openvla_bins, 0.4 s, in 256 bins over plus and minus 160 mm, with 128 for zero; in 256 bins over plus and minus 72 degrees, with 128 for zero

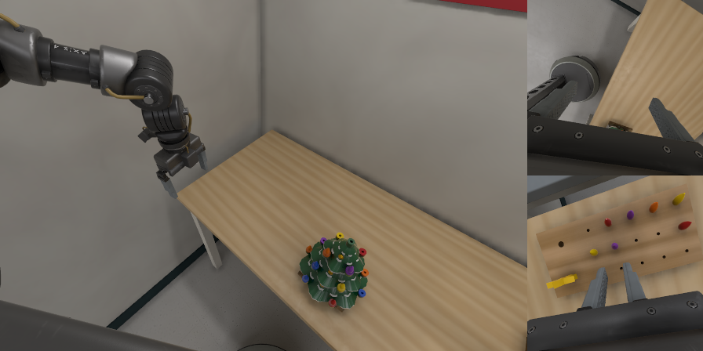R 702 502 533, 23 82 53, -72 51 -47, 25. L -206 10 635, 0 67 74, 52 -63 58, 110. Base. Camera 813, 0 -67 -74

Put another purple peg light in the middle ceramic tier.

144 148 119 128 128 128 58 128 128 128 128 128 128 255 128 128 128
